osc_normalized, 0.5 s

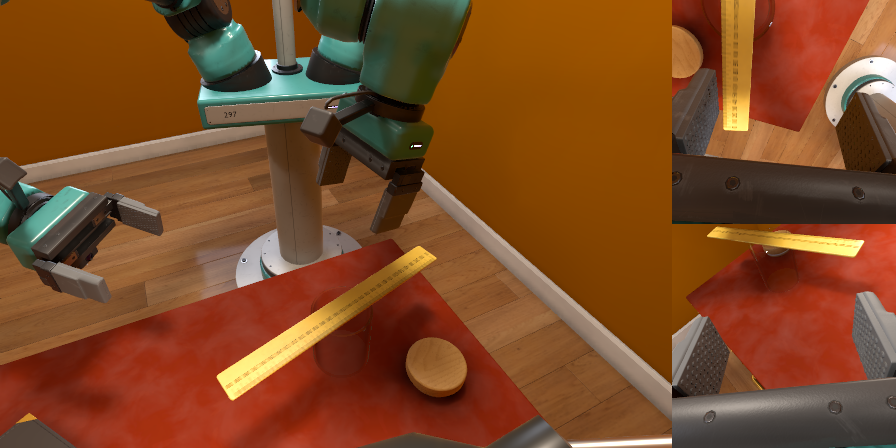R 780 -245 160, 40 89 -20, 90 -42 -8, 94. L 790 27 214, 7 -28 -96, -89 -46 6, 89. Camera 1155 -62 487, -75 13 -64, 17 99 0

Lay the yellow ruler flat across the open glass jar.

[0.000, 0.000, 0.000, 0.000, 0.000, 0.000, -1.00, -0.092, 0.051, 0.080, 0.005, 0.013, -0.009, -0.99]
